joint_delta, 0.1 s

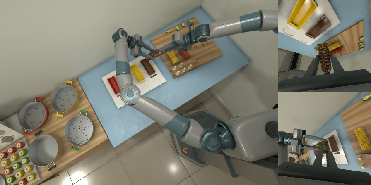R joints 120 -2 -116 84 -61 25 96, 638 279 234, 25 66 -70, -22 -67 -71, 14. L joints 96 48 -92 58 -43 100 86, 658 336 182, -25 -66 -71, 94 -35 0, 45. Torso joints 617. Base. Camera 187 499 1086, 26 -1 -96, -27 -96 -7

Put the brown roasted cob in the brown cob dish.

R500503503501502503497486 L499500501496502502498488 B500500500
